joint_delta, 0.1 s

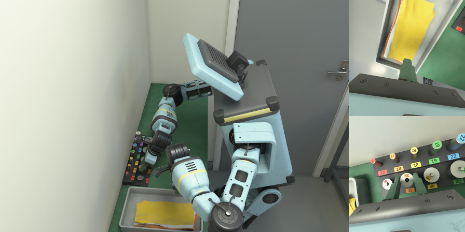R joints 97 0 -96 90 -133 86 -85, 494 83 41, 49 0 -87, -1 -100 0, 34. L joints 105 78 -80 142 -87 94 -106, 304 309 152, 0 0 -100, 17 -99 0, 0. Torso joints 455. Base. Camera 244 1122 1148, 7 -79 -60, -100 -9 0

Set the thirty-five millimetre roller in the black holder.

R497501496499496496501466 L500499500500500500501500 B500500500
